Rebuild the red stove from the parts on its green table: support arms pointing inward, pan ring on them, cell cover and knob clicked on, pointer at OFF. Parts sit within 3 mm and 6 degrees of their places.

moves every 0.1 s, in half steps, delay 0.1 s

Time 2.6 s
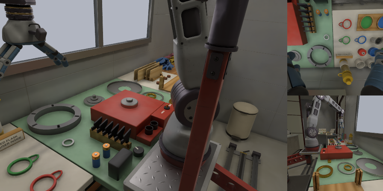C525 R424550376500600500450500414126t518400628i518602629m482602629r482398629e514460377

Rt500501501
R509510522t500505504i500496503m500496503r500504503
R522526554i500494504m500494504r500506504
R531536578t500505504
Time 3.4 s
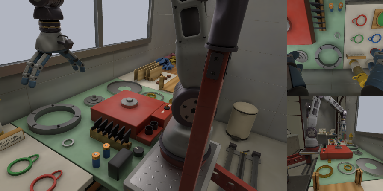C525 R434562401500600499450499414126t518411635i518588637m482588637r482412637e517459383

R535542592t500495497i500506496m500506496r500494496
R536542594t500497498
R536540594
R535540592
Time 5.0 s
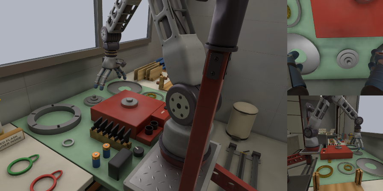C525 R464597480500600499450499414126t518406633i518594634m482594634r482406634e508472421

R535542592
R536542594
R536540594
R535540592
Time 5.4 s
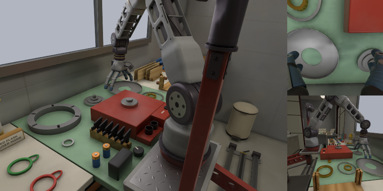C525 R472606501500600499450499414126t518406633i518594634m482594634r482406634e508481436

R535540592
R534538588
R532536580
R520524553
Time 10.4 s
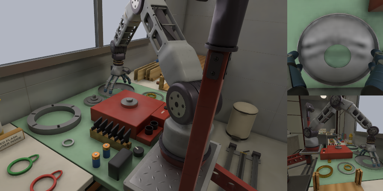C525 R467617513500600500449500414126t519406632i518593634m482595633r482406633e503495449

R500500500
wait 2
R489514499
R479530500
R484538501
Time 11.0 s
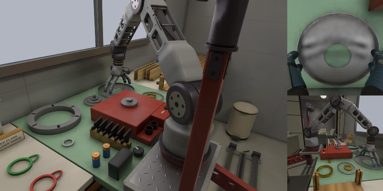C525 R465619513500600500449500414126t519405632i518593634m482595633r482406633e501497450

R494536500
R500530500
R499536498
R499536498501500498500t499502501m500498501r500502501
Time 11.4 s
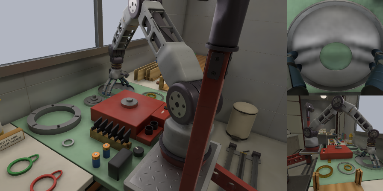C525 R464622513499600500449499414126t519405632i518595633m482596633r482404633e500499451

Rt499502502
Ri500499501
Rt499503503m500497502r500503502
R501532498
R501514498t499504503m500496502
R501494498i500497502r500504502
R512476497m500496502
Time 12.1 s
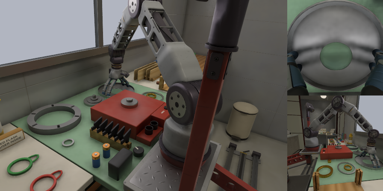C525 R464622513500600500450500414126t518405633i518596633m482595633r482405633e500498451

R520466498t500502501r500502501
R517474501500500500500t501499499i500500499m500501500r500499500
R506492500i500501499m500502499r500498499
hold
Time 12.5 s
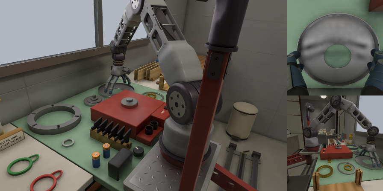C525 R467617513500600500450500414126t518407634i518593634m482593634r482407634e503495449

Rt500499499
hold
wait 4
R488522501
R478544502
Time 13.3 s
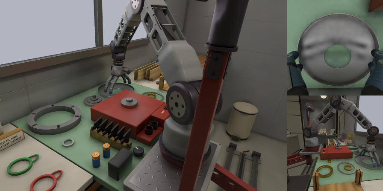C525 R466618513500600500449500414126t518406633i518594634m482594634r482406634e502496449

R482550501
R496538501
R500536500
R499536498t500501501
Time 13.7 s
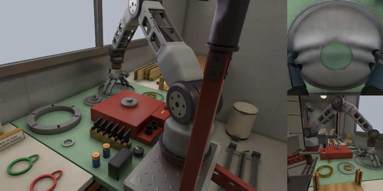C525 R464622514499600500450500413126t519405632i518596633m482595633r482405633e500499451

Ri500498501
Rt500502502
R499532498m500498501
R499514498r500502501
R501492498t500503502i500497501
R512476497i500498501
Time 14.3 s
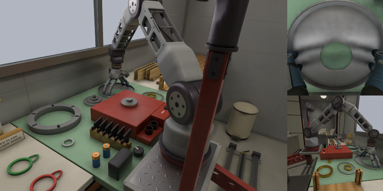C525 R464621513499600500450499413126t519406633i518594634m482594634r482406634e501498450

R522466498t500501501
R516474499t500499500i500502500m500501500r500499500
Rt500499499i500502499
R500500500
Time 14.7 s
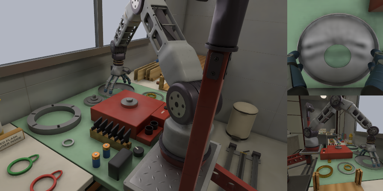C525 R467617513500600500450500414126t519407634i518594634m482594634r482406634e503495449

hold
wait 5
R488522501
R477544500
R483550499
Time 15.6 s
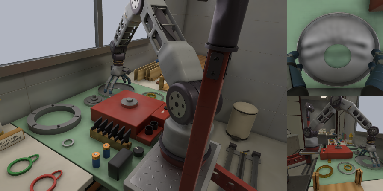C525 R466618513500600500449500414126t519406633i518594633m482594634r482406634e502496449

R496538499
R500536500
Ri500498501m500497502r500503502
Rt499502502m500496502r500504502
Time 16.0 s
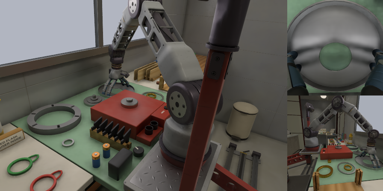C525 R464622513499600500450499413126t519404631i518596632m482596632r482403632e500499451

hold
R499530498t499503503i500497502r500505503
R499512498m500495503
R501492498t499504503i500496502r500505503
R512476499r500505503
R523466500t500502501i500498501m500498501r500503501
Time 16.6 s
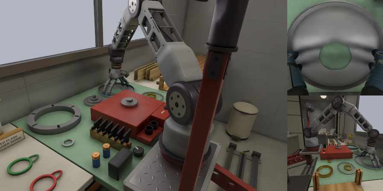C525 R464621513500600500450500414126t518406633i518594633m482594634r482406634e501498450

R516474499t501499499i500501499m500501499r500499499
Ri500502499m500502499r500497499
Rr500497499
hold
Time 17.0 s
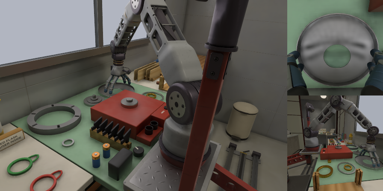C525 R467617513500600500450500414126t519407633i518593634m482593634r482406634e503495449

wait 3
R493502498
R486508496
R489518497
R496524499
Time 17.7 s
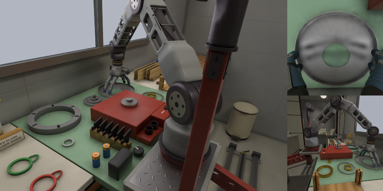C525 R465618513500600500450500414126t519407633i518594634m482594634r482406634e501496449

R500524500
R500520500
R501512502
hold
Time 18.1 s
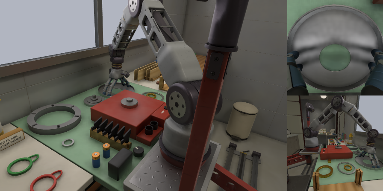C525 R465622513500600500450500414126t519406633i518594633m482595633r482405633e501498450

hold
R500506500t500497498i500502499m500502499r500498499
R500504500t500493494i500507496m500507496r500493496
Rt499491492i500510494m500509494r500491494
Rt500494495i500508494m500508494r500492494
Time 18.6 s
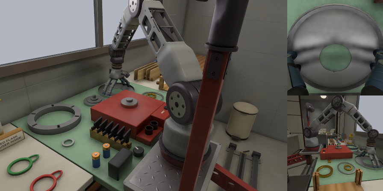C525 R465622513500600500450500414126t519402629i518599631m482599631r482402632e501498450

Ri500508493r500492493
R501500498t500496497r500491492
R501488498t500495496i500509490m500507493r500490490
R500472500i500510489m500508493r500489490
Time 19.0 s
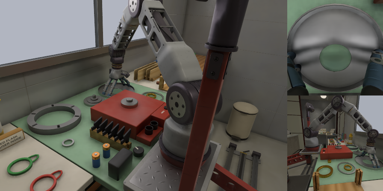C525 R465621512500600500450500414126t518401629i518598633m482599631r482402632e501497450

R501454502t500494495i500511488m500509492r500489489
R500440500i500511487r500488489
R502426493i500512486m500510491r500487488
R507418481t500493494i500512484r500486487
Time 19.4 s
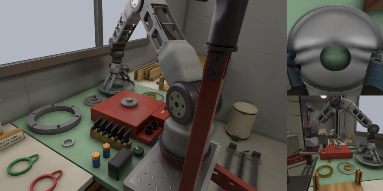C525 R465611512500600500450500414126t518402629i518598633m482599631r482402632e503493447

R515422460t500492493i500512483m500511490r500485486
R520432440i500514480m500511489r500484484
R526448424t500491492i500514480m500512488r500484482
R530462416i500514481m500512488r500483481
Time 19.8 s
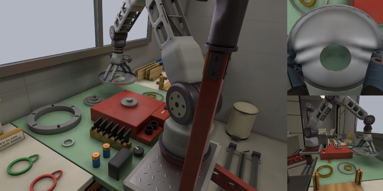C525 R469596502500600500450500414126t518402629i518599633m482600631r482403634e508481436

R532472411t500490491i500514480m500513487r500482479
R532480409i500514481m500513486r500481478
R531488408t500489490i500514481m500514485r500480477
R533494407t500489489i500514480m500514484r500480475
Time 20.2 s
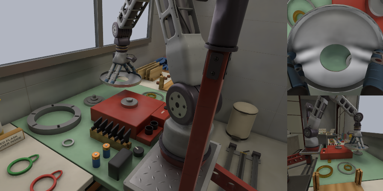C525 R476590483500600500450500414126t518402629i518599633m482599632r482403634e515470421

R533498407i500514481m500515483r500481476
R531500408i500514480m500515481r500482477
R532504409t500488490i500514481m500515481r500484479
R532510409i500514481m500515480r500485479
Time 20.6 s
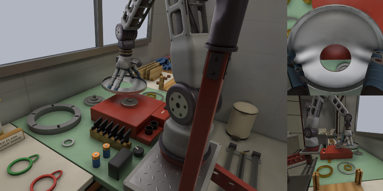C525 R484591460500600501449500414126t518402628i518599633m482599632r482403634e523461404

R532516411498498501500i500514480m500514480r500485479
R530520418t500488489i500514480m500514480r500485479
R522526439i500514480m500514481r500485479
R512528463i500514480m500514481r500485479
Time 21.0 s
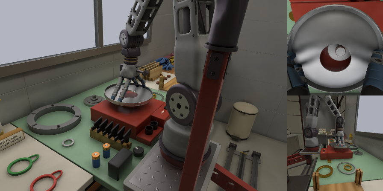C525 R490595443500600500450500413126t518402628i518599633m482599632r482403634e527459396

R506518484t500487489i500514480m500513481r500485479
R501506496i500514480m500513481r500485479
Ri500514480m500514481r500485479
R500498500i500514480m500514480r500485479
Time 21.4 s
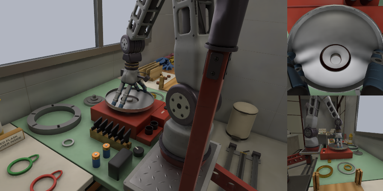C525 R491598441500600500450500413126t518401629i518598633m482599633r482402634e526459397

Rt501487488i500514480m500514480r500485479
Ri500514480m500514480r500485479
Ri500514480m500514480r500485479
Ri500514480m500514480r500485479
Ri500514480m500514480r500485479
Ri500514480m500514480r500485479
Ri500514480m500514480r500485479
Ri500514480m500514480r500485479
Ri500514480m500514480r500485479
R499498498499500498500i500514480m500514480r500485479
R498500499499500496500t501486488i500514480m500514480r500485479
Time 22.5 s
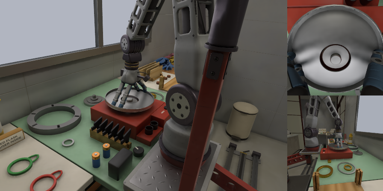C525 R491598440500600500450500413126t518401629i518598633m482599633r482402634e526459397

R498508501i500514480m500514480r500485479
R500516500i500514480m500514481r500485480
R500524500t501486487i500514480m500514480r500485479
R500528500i500515480m500514480r500485480
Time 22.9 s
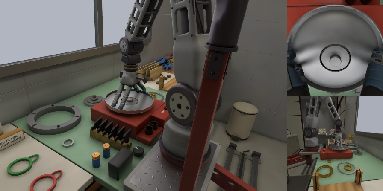C525 R491601440502600499450500413126t518401629i518598633m482598633r482402633e523460400

R500518500i500515480m500514480r500485480
Ri500515480m500514480r500485480
Ri500514480m500514481r500485480
Rt501486486i500515480m500514480r500485480
Rt501493494i500508489m500508489r500492489
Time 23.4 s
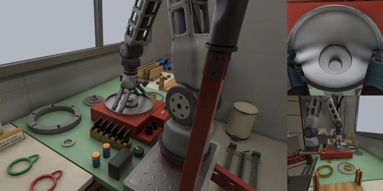C525 R491604440502600499450500413126t518401629i518598633m482598633r482402633e522461402

R500498500t500501501i500500497m500500497r500500497
Rt500506506i500495501m500494501r500505501
R500498500t500510509i500491504m500491504r500509504
R500498500t500511509i500492505m500491505
R500490500t500511508i500491506m500491506r500509506
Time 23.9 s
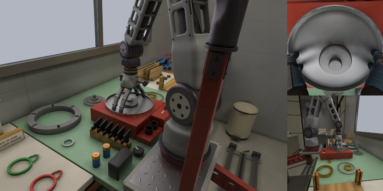C525 R491603440501600499450500413126t518410637i518592636m482592635r482408636e522461401

R500482500t500511507i500490506m500489507r500510506
R499470498t500511507i500489507m500488508r500511507
R495464497t500511506i500489507m500488507r500511507
R477464494t500509503i500489505m500489505r500511505
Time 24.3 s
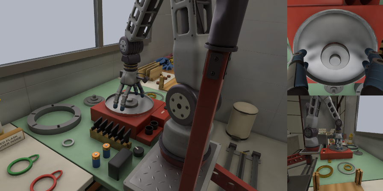C525 R491598440501600499450500413126t518421644i518582642m482581643r482418642e525460398

R456470492t500508502i500488504m500489503r500512504
R438478487t500505500i500495501m500491501r500510501
R427486484t500503500i500497500
R415492481t500503500i500496500m500498500
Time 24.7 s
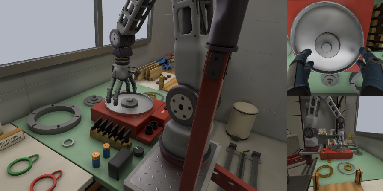C525 R478592438502600499450500413124t518431647i518571646m482567647r482433646e523459395

R406496479499502502500t500517505i500463503m500467503r500533503
R400502477t500499500i500499500m500501500r500500501
R395506476501500502500t500501500i500498501m500499501r500501501
R393510475t500493497i500516497m500516497r500484497
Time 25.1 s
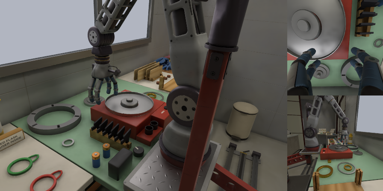C525 R459592433501600499450500414101t518438649i518555649m482555649r482446649e515461396

R393514475
R395518476
R395520476
R396526478t500499500
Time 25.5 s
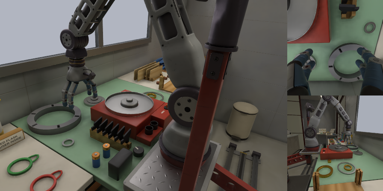C525 R436595428502600500450500414116t518434647i518566647m482566647r482434647e500467398

R402534479501500502500r500499500
R417544480
R435548486
R464532492
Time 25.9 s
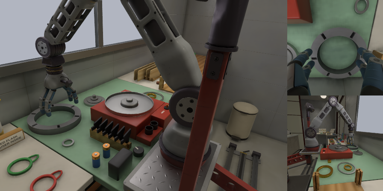C525 R416604423501600500450501414118t518433647i518566647m482567646r482433646e483477399

R489510497
hold
R501500502501500502500
hold
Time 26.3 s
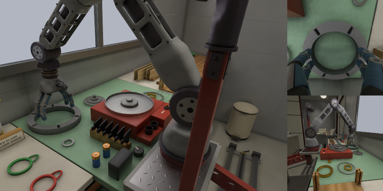C525 R413606423501600500450500414118t518433647i518566647m482567646r482433646e479480399

R500500500
hold
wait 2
R488514508498502501500
R477530515
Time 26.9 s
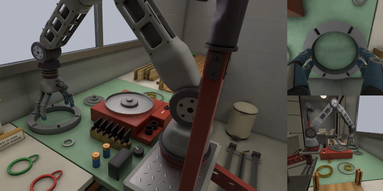C525 R413606423500600500450500414118t518433647i518566647m482567646r482433646e479480399

R482540511
R495540504
R500536500
R500528500
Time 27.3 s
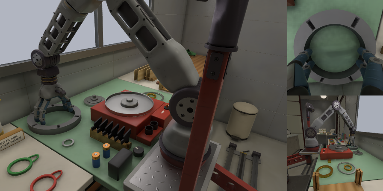C525 R410615425500600499449499414118t518433647i518566647m482567646r482433646e474485402

R500514500
R500504500
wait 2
R500500500t500497500i500504500m500504500r500497500
R500502500t500494500i500507500m500507500r500494500
R500504500t500491498i500510498m500510498r500491498
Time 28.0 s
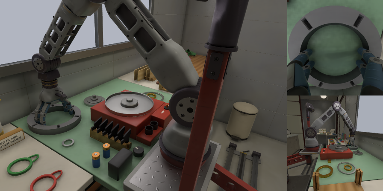C525 R410618425500600499449499414119t518432647i518567647m482567646r482432646e472487403

Rt500490496i500510496m500510496r500490496
Rt500487493i500514493m500516492r500486493
R498500501t500481489i500520489m500522488r500480489
R500498500t500475483i500527483m500529482r500474484
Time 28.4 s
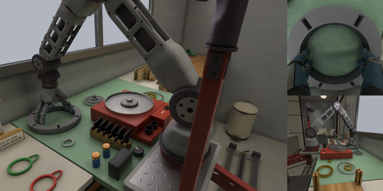C525 R410618425500600499449499414126t518428646i518571646m482570647r482428646e472487403

R500496500t500469477i500534477m500536476r500467478
Rt500464472i500542470m500544469r500460472
Rt501460468i500551462m500553460r500455465
R498494501t501457467i500556455m500558453r500453460
